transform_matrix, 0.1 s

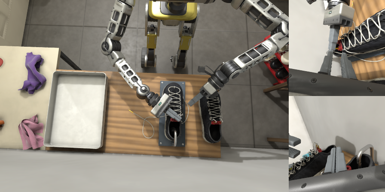R 628 17 1005, 57 82 3, 82 -57 0, 0. L 556 71 1040, 60 -62 -50, -35 36 -86, 20. Base. Camera 687 -129 1866, -18 -2 -98, -5 100 -1
right matrix: -0.022 0.819 0.573 0.628 -0.026 -0.573 0.819 0.017 0.999 0.004 0.034 1.005; gripper: 0.000
left matrix: -0.719 -0.351 0.600 0.556 -0.695 0.359 -0.623 0.071 0.004 -0.865 -0.502 1.040; gripper: 0.020
base: 0.000 0.000 0.000

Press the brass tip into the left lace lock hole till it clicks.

right matrix: 0.003 0.820 0.572 0.628 -0.001 -0.572 0.820 0.017 1.000 -0.003 -0.001 0.997
left matrix: -0.719 -0.353 0.599 0.557 -0.695 0.359 -0.623 0.071 0.005 -0.864 -0.503 1.039
